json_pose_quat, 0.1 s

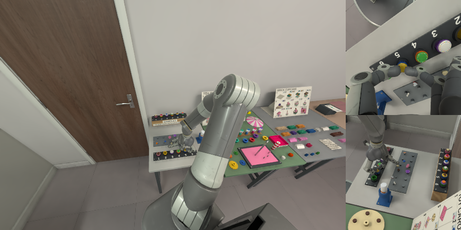R 380 -238 34, 0 0 -100, 85 53 0, 7, tips 0 -18 155, 30 121 161, 0 12 157, -30 119 162. Camera 10 112 826, 64 -41 -66, -54 -84 0
{"arm": {"position": [0.380, -0.238, 0.034], "rotation": [0.001, -0.484, -0.875, 0.002], "gripper": 0.007, "thumb": [0.000, -0.018, 0.155], "index": [0.030, 0.121, 0.161], "middle": [0.000, 0.012, 0.157], "ring": [-0.030, 0.119, 0.162]}}

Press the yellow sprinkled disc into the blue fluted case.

{"arm": {"position": [0.379, -0.237, 0.017], "rotation": [0.003, -0.485, -0.875, 0.001], "gripper": 0.009, "thumb": [0.000, -0.019, 0.158], "index": [0.030, 0.122, 0.160], "middle": [0.000, 0.013, 0.160], "ring": [-0.030, 0.122, 0.159]}}
